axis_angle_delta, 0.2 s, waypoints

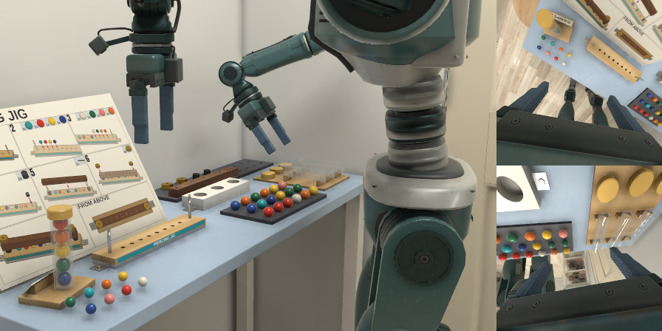R 289 -470 115, -58 10 -81, -17 -99 0, 110. L 399 122 250, 0 0 -100, 0 -100 0, 110. Base. Camera 48 1101 431, 19 -95 -23, -98 -20 0

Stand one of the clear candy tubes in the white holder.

right position: -4.1 -2.9 0.8; rotation: 0.14 0.51 -0.85 7.6
left position: 0.0 0.0 0.0
base: 0.0 0.0 0.1
